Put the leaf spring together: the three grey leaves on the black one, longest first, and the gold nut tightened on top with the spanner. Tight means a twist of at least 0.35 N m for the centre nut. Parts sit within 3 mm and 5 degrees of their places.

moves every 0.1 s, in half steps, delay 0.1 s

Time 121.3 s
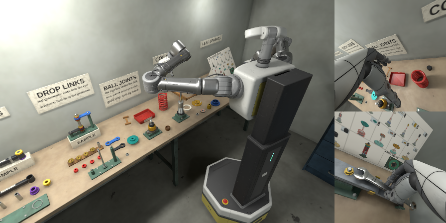C537 R691721708501600499450501586012t516534634i525563636m505562634r489546560e711621615 L486654575500600500596500474104t509510633i525388635m506387635r489387631e471628491

Rt503527490
R498496497t503527490
R492496491499498503500t503527490
R483494485t503527490
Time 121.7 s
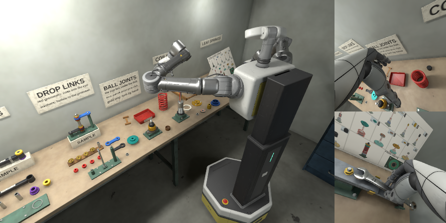C537 R690721708501600499450501586012t516534634i525563636m505562634r489546560e711621615 L486654575500600500596500474104t509510633i525388635m506387635r489387631e471628491

R480496480t503527490
R482496479500502500500t503527490e510498496
R486500483t502527490
R494504490500504500500t502527490
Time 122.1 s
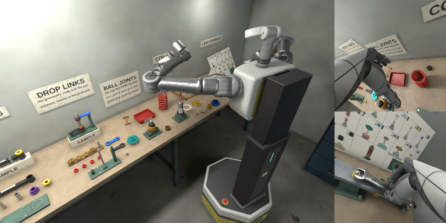C537 R687721705500600499450501586012t516534634i525563636m505562634r489546560e713620614 L486654575500600500596500473104t509510633i525388635m506387635r489387631e471628491

R497506495501500502500t502527490
R498502497501492502500t502527490
R500498496502488503500t502527490
R501498494505488504500t502527490e514526496
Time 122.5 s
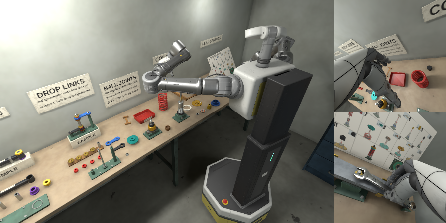C537 R686722704499600499447500585012t516534634i525563636m505562634r489546560e714621614 L486654575500600500596500474104t509510633i525388635m506387635r489387631e471628491

R502498496505490504500t502527490
R502498496505492504500t502527490m500487494
R500500496502498503500t502527490i498486494
R500504496501506502500t502527490
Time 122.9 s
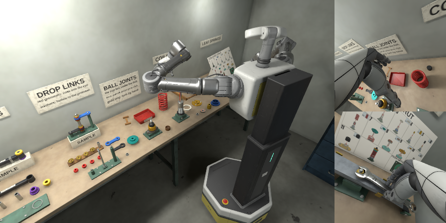C537 R686723704497600502442496581012t516534634i525563636m505561634r489546560e718625612 L486654575500600500596500474104t509510633i525388635m506387635r489387631e471628491

R498500497501508502500t501527490
R500498496t501527490
Rt501527490i498487495
Rt501527490
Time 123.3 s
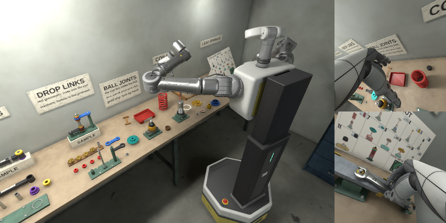C537 R686724704496600503446496584012t516534634i525563635m506561635r489546560e719625612 L486654575500600500596500474104t509510633i525388635m506387635r489387631e471628491

Rt501527490
Rt501527490
Rt501527490
Rt501527490
R498494497t501527490
Rt501527490
R500496496t501527490
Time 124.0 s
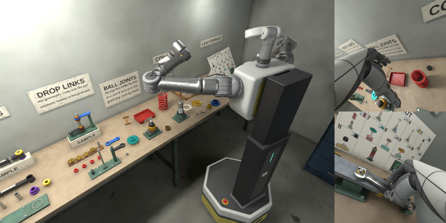C537 R686724704496600503445495584012t516534634i526563635m506561635r489546560e719625612 L486654575500600500596500473104t509510633i525388635m506387635r489387631e471628491

Rt501527490m500487493
R502496492500506500500t500527490
R508496479500526500500t500527490
R515496464500544500500t500527490
R516496451500556500500t500527490
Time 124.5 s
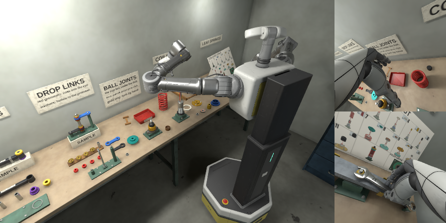C537 R686724702496600503452496588012t516534634i526563635m506561634r489546560e721624610 L486654575500600500596500474104t509510633i525388635m506387635r489387631e471628491

R513496446500562500500t500527490
R507496444500564500500t500527490e521488484
R499498443499564498500t500527490
R493498445499564498500t500527490
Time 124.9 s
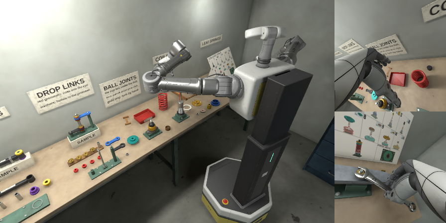C537 R689724692497600504493496600012t516534634i526563635m506561634r489546560e730621604 L486654575500600500596500474104t509510633i525388635m506387635r489387631e471628491

R488500444499564498500t500527490
R482498445499564498500t500527490
R477498449499564498500t500527490
R474498455499560498500t500526490e454504532
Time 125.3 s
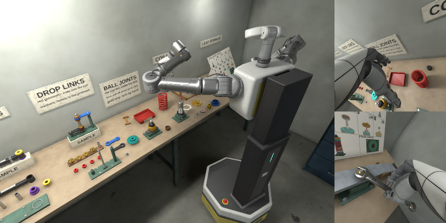C537 R688723683499600505533495594012t516534634i526563635m506562635r489546560e729620605 L486654575500600500596500474104t509510633i525388635m506387635r489387631e471628491

R471500462499552498500t499526491
R471498466497544499500t499525490i497486494
R473498472497540499500t499525490m500485492
R472498475497536499500t499524491i497485494m500484492
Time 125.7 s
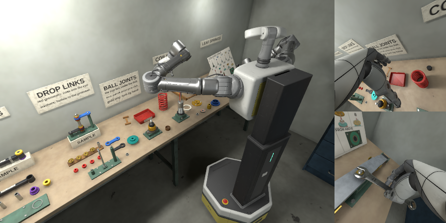C537 R683724675502600505571495570012t516536634i526564636m506563635r489546560e721621610 L486654575500600500596500473104t509510633i525388635m506387635r489387631e471628491

R474498478500530500500t499524491
R481498486500516500500t499523491m498483492
Rt499523491i497484494
Rt499523491
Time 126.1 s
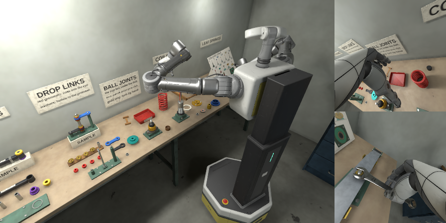C537 R680724672503600505584495554012t516536634i526564635m508564635r489546560e716623613 L486654575500600500596500473104t509510633i525388635m506387635r489387631e471628491

R493498493498500501500t499523491
Rt499523491m498482491
Rt499523491
R495498496498496501500t499523492
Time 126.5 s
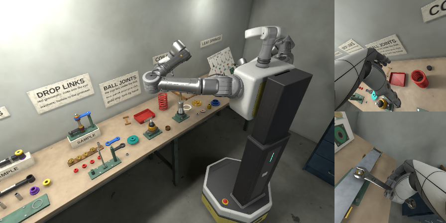C537 R679724671503600504584495554012t516536634i526565636m508564635r489546560e716623613 L486654575500600500596500474104t509510633i525388635m506387635r489387631e471628491

R501498502498486501500t499523492
R508496502498480501500t499523491
R515496498501482502500t499524491
R520494490501488502500t499526490i498486494m497485492e515490490
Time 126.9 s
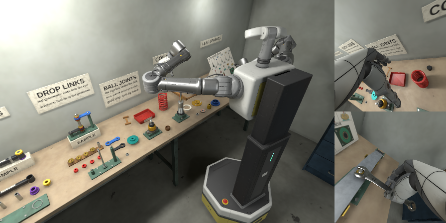C537 R680723672503600504579496561012t516534634i525563635m509562635r489546560e718622612 L486654575500600500596500474104t509510633i525388635m506387635r489387631e471628491

R524490485t500526490i498486495
R520476483t500526490i498487495m498486493
R515458479500500500500t500527490
R498440478500504500500t500527490
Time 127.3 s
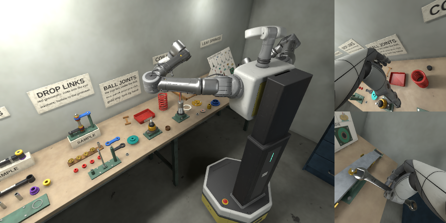C537 R685720669502600504577496564012t516534634i526562635m507562634r489546560e722619609 L486654575500600500596500474104t509510633i525388635m506387635r489387631e471628491

R468430476500512500500t500527490
R442426473498518501500t500527490
R426424474498520501500t500527490e457472522
R424426475500520500500t500527490e450472525
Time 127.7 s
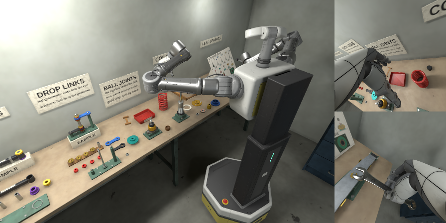C537 R677706664502600504583496556012t516534634i526562635m508562634r489546560e723614607 L486654575500600500596500474104t509510633i525388635m506387635r489387631e471628491

R428430477500518500500t500527490e447472525
R437438479500516500500t500527490e447474522
R451452484498512501500t500527490i498489496e459482517
R466468488498510501500t500527490
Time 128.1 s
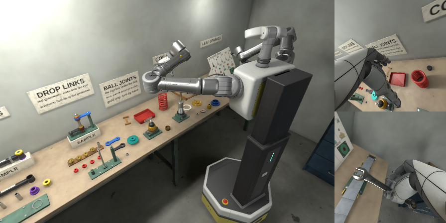C537 R664693660502600505589496546012t516534634i526562635m508562634r489546560e715608611 L486654575500600500596500473104t509510633i525388635m506387635r489387631e471628491

R484484494t500527490
Rt500527490
Rt500527490
Rt500527490
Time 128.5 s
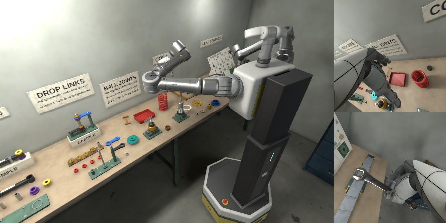C537 R661691659502600504590497543012t516534634i526562635m508562634r489546560e711606613 L486654575500600500596500473104t509510633i525388635m506387635r489387631e471628491

Rt500527490
Rt501527490
Rt501527490
R502498499t501527490
Rt501527490
Rt501527490
Rt501527490
Rt501527490
Rt501527490 B500502501
Rt501527490 B501508504
Rt501527490 B502516509
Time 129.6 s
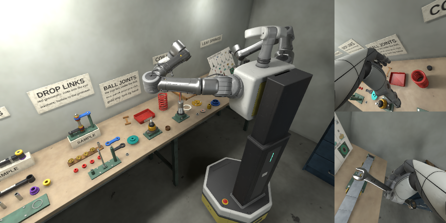C537 R661691659502600504590497543012t516534634i526562635m508562634r489546560e711606613 L486654575500600500596500474104t509510633i525388635m506387635r489387631e471628491

Rt501527490 B503524513
Rt501527490 B503531517
Rt501528490 B504538521
Rt501528490 B504544524
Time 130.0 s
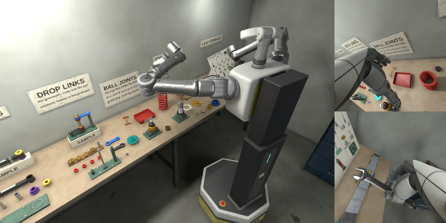C537 R646691657501600504589497546012t516534634i526562635m508562634r489546560e698606612 L474654567500600500597500477104t509510633i525388635m506387635r489387631e462628482

Rt502528490 B505550528
Rt502528490 B505556531
R498496497502500499500t502527490 B506561534
Rt502527490 B506565536
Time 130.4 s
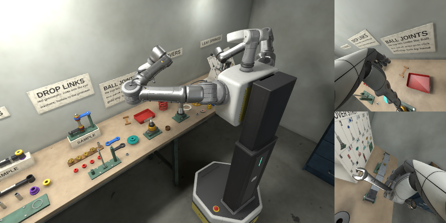C537 R614691650501600504585497553012t516534634i526562635m508562634r489546560e669606610 L450654547500600500599500485104t509510633i525388635m506387635r489387631e444628462

Rt502527490 B506568538
Rt502528490 B506571540
Rt502528490 B506574541
Rt502528490 B506575541
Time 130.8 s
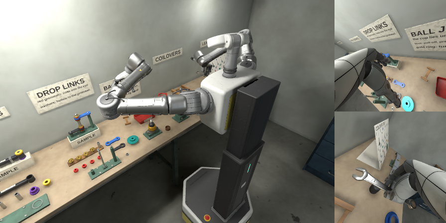C537 R569691637501600504579496562012t516534634i526562635m508562634r489546560e629606602 L417654516500600500600500495104t509510633i525388635m506387635r489387631e421628431

Rt502528489m498485492 B506576541
Rt502528489 B506575542
Rt502528489 B506574541
Rt502528490 B506571540
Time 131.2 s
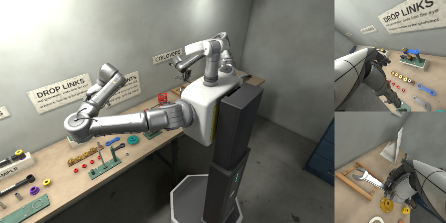C537 R522691616501600505571496571012t516534634i526562635m508562634r489546560e585606589 L386654478500600500600500507104t509510633i525388635m506387635r489387631e400628394

Rt502527490 B506569538
Rt502527490 B506565537
Rt502528489 B505561534
Rt503528489 B505557532
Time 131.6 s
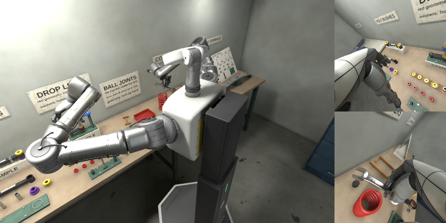C537 R481691591500600505562496578012t516534634i526562635m508562634r489546560e547606572 L361654439500600500598500519104t509510633i525388635m506387635r489387631e385628357

Rt503528489 B505551528
Rt503528489 B505545525
Rt503527489 B504538521
Rt503527489 B503532518
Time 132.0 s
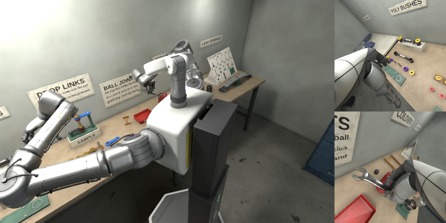C537 R452691570500600505555496583012t516534634i526562635m508562634r489546560e519606557 L345655408500600500596500527104t509510633i525388635m506387635r489387631e376628329

Rt503527490 B502524513
R506498501t503527490 B502517509
Rt503527490 B501509505
Rt503528490
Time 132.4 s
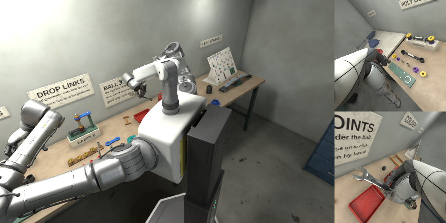C537 R438691559500600505552496585012t516534634i526562635m508562634r489546560e506606548 L338655392500600500595500531104t509510633i525388635m506387635r489387631e372628315

Rt503528490
Rt503528490
Rt503528490
Rt503528489
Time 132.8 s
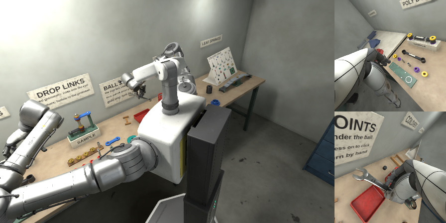C537 R438691559499600505552496586012t516534634i526562635m508562634r489546560e505606547 L338654392500600500595500531104t509510633i525388635m506387635r489387631e372628314

Rt503528489
Rt503528489
Rt504528489
Rt504528490
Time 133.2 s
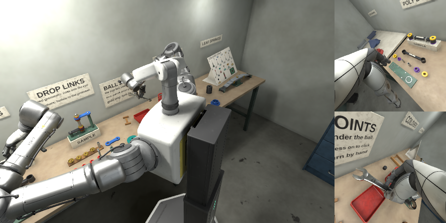C537 R438691558499600505552496586012t516534634i526562635m508562634r489546560e505606547 L338654391500600500595500531104t509510633i525388635m506387635r489387631e372628314

Rt504528490
R499500498500502500500t504528490
R485510495500510500500t504528489
R466526491500520500500t504528489
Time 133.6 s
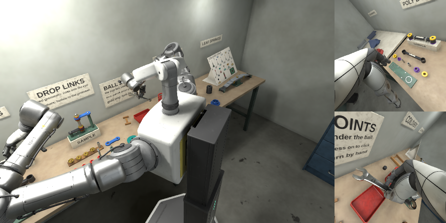C537 R438691558499600505552496585012t516534634i526562635m508562634r489546560e505606547 L338654392500600500595500531104t509510633i525388635m506387635r489387631e372628314

R443544489500532500500t504528489
R425556486502540499500t504528489
R417564485503546501500t504528489
R417568485503546501500t504528489
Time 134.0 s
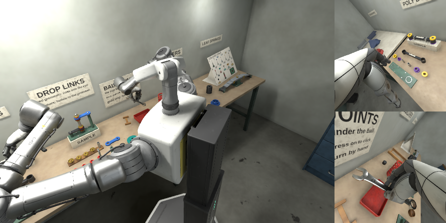C537 R427700557501600504569496573012t516534634i526562635m508562634r489546560e488613545 L338654392500600500595500531104t509510633i525388635m506387635r489387631e372628314

R426574485501542502500t504528489
R436576486501536502500t504528489e404574447 Le498502504
R454576491501528502500t504528489e423572450
R468572494501518502500e443566456
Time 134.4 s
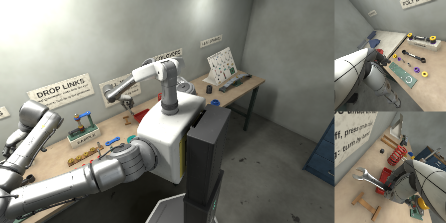C537 R410716554503600504588495548012t516534634i526562635m508562634r489546560e466628536 L338654392500600500595500531104t509510633i525388635m506387635r489387631e372628314

R482570497501512502500e459564462
R490568499504508502500e468560466
R497564499
R500556500501500502500
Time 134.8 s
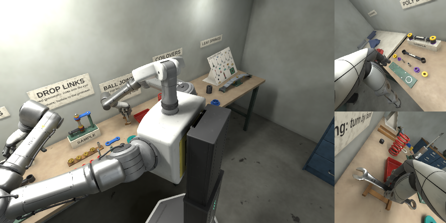C537 R405731553503600505592495538012t516534634i526562635m508562634r489546560e457641528 L338654391500600500595500531104t509510633i525388635m506387635r489387631e372628314

R503536501
R503522501t503521493i498492497m498488494
Rt501507498i499497499m499496498
Rt500499500i500501500m501500500
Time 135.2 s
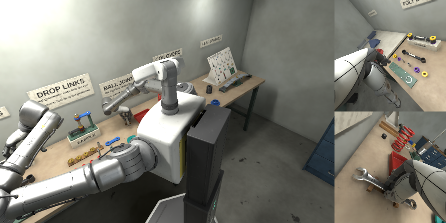C537 R405740553503600505592495538012t516534634i526562635m508562634r489546560e455648525 L338654391500600500595500531104t509510633i525388635m506387635r489387631e372628314

R504498500m501501500
Ri500501500
Rt500500499i500501500m500501500
Rt500498500i500503500m500503500
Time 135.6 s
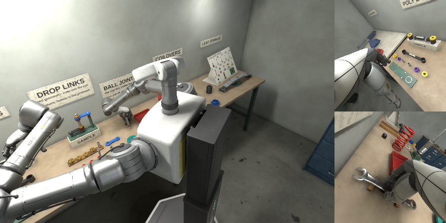C537 R405741553503600505592496538016t515531635i526564635m508564635r489546560e455648525 L338654391500600500595500531104t509510633i525388635m506387635r489387631e372628314

Rt499495500i500507500m500509500r500499503
Rt499492500i500510500m499511500r500498506
Rt499495500i500509500r500497507
Rt500498500r500498507
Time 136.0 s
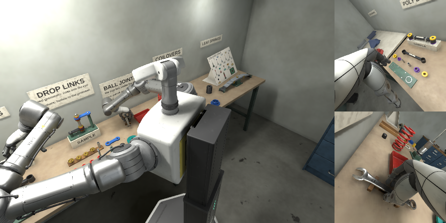C537 R405741553503600505592496538030t514526634i526572635m508573635r489545564e455648525 L338654391500600500595500531104t509510633i525388635m506387635r489387631e372628314

Ri499502500r500499505
Rt500501500
hold
Rr500500501
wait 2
R502486499
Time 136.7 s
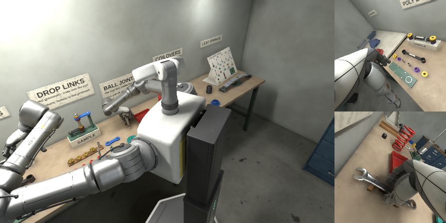C537 R405741553503600505592496538034t514525634i525576635m507575635r489543571e455648525 L338654391500600500595500531104t509510633i525388635m506387635r489387631e372628314

R502470499
R503454501
R504442500
R503432501
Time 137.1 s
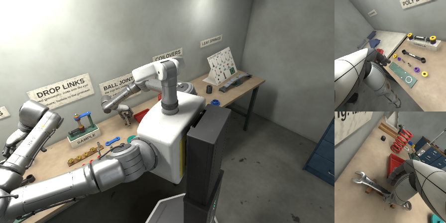C537 R405734553502600505592496538034t514525634i525576635m507575635r489543571e456644527 L338654391500600500595500531104t509510633i525388635m506387635r489387631e372628314

R502428499e504454510
R502438499e498458504
R503454501e494466499
R503476501e492486495
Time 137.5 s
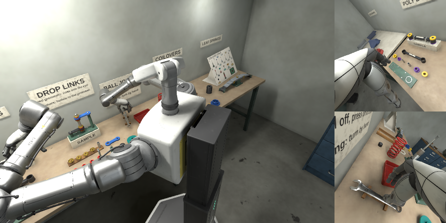C537 R405721553502600505592496538034t514525634i525576635m507575635r489543571e458634530 L338654391500600500595500531104t509510633i525388635m506387635r489387631e372628314

Re491498494
hold
hold
hold
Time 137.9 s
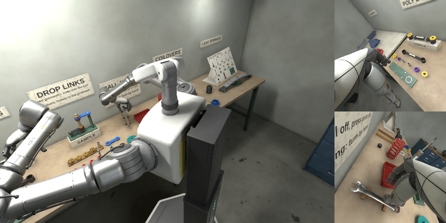C537 R405719553503600505592496538034t514525634i525576635m507575635r489543571e458631530 L338654391500600500595500531104t509510633i525388635m506387635r489387631e372628314

hold
hold
hold
hold
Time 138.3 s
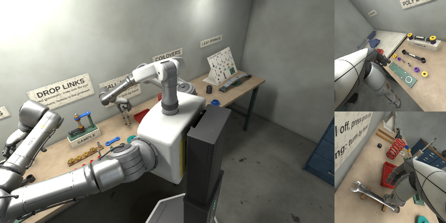C537 R405719553503600505592496538034t514525634i525576635m507575635r489543571e458631530 L338654391500600500595500531104t509510633i525388635m506387635r489387631e372628314

hold
hold
hold
hold
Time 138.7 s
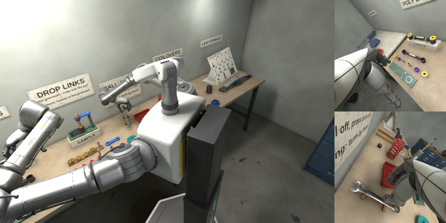C537 R405719553503600505592496538034t514525634i525576635m507575635r489543571e458631530 L338654391500600500595500531104t509510633i525388635m506387635r489387631e372628314

done
